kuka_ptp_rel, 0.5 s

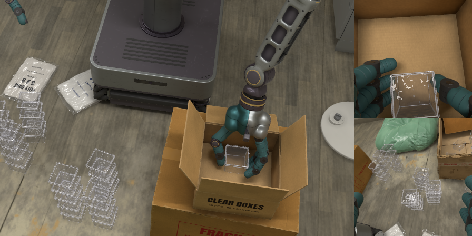R joints 82 62 3 102 76 46 -74, 387 -582 526, 72 31 -62, 19 -95 -25, 202, tips 0 -119 232, 37 116 235, 0 116 235, -37 116 235. L joints 36 83 6 82 15 -15 28, 716 364 350, 41 -4 -91, -8 -100 1, 73, tips 0 51 232, 37 -44 234, 0 -50 235, -37 -47 234. Torso joints 13. Camera 1604 172 1826, -58 -2 -82, -13 99 6

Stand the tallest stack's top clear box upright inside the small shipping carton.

R: PTP_REL {A1 0.09, A2 -0.05, A3 0.01, A4 0.09, A5 0.04, A6 0.02, A7 -0.10}
L: PTP_REL {A1 -14.64, A2 1.44, A3 -17.64, A4 -4.83, A5 13.54, A6 15.59, A7 4.90}
L: GRIP(58.1)
L: SET_thumb({thumb_x 0.0, thumb_y 1.0, thumb_z 0.1})
L: SET_index({index_x 0.0, index_y -0.9, index_z -0.2})
L: SET_middle({middle_x 0.0, middle_y -1.0, middle_z -0.2})
L: SET_ring({ring_x 0.0, ring_y -1.2, ring_z 0.1})
